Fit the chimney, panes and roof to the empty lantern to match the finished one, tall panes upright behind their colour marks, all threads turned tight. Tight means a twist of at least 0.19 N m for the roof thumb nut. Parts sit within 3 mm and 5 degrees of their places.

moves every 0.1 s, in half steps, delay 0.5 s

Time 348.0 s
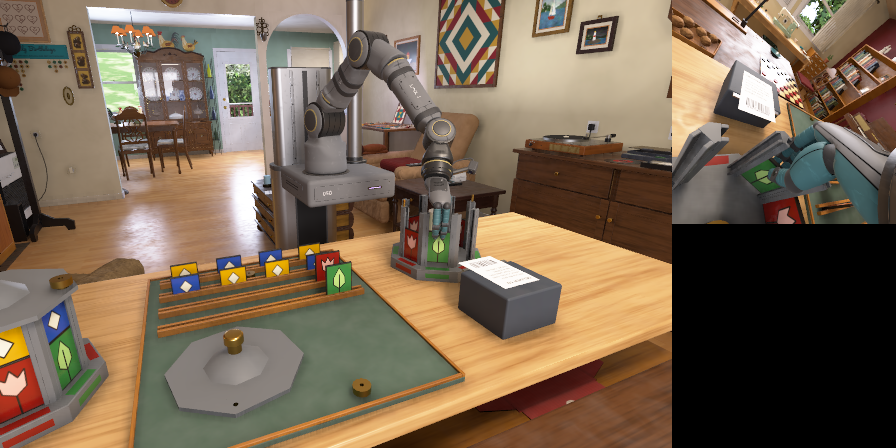C518 R557572443500600497476497403002t514530604i518544605m504545605e525477521

Rt500497500
Ri499504500
Rm500501500
R500494500
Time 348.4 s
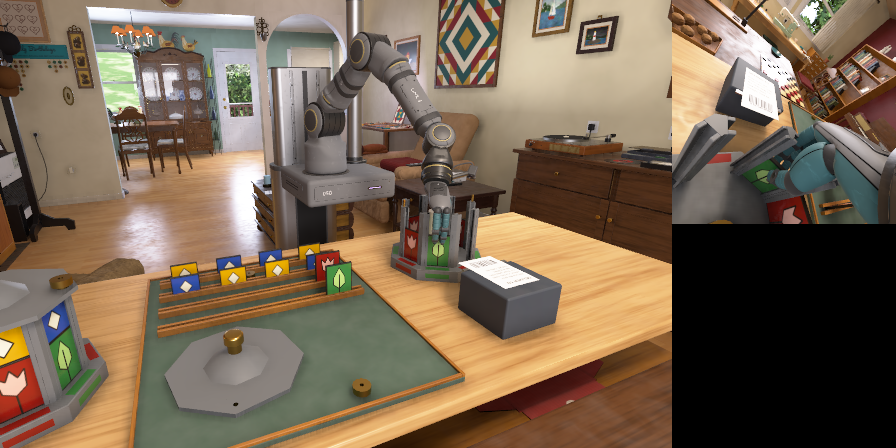C518 R557574443500600497476497403007t513528604i519547605m504548605e526478520

R500486500t499500500e488494499
R500470500
R497452499
R499430498
R497410499
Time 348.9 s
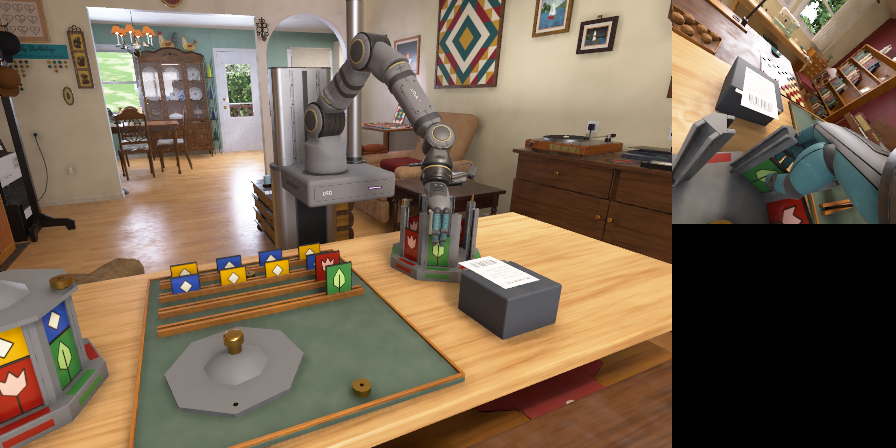C518 R557574443500600497476497403018t513524604i518554605m504554605e526478520

R496400497
R491402496502498499500
R477418490502494499500
R460440483502486499500
